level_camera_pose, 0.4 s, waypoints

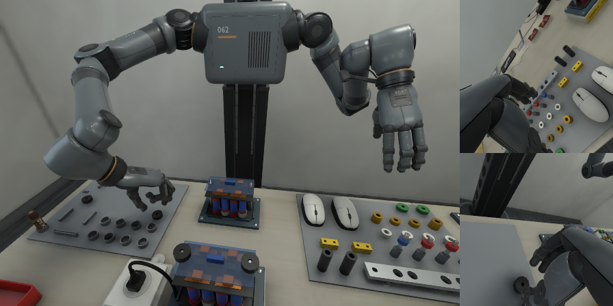R -207 385 393, 1 100 1, 83 -1 55, 33, tips 17 21 124, 26 71 125, 6 71 125, -13 40 67. L 356 245 410, 28 96 10, 21 -16 96, 96, tips 17 13 122, 29 -106 123, 6 -107 125, -18 -107 121. Base. Camera 1190, -1 52 85, 100 2 0
R448596348501600501583499555033t500500500i500500500m500500500r500500500 L589561352528596510521484596096t500500500i500500500m500500500r500500500 B500500500

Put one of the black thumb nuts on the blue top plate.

R448599348500600500581500558031t500502500m500499500 L589561353
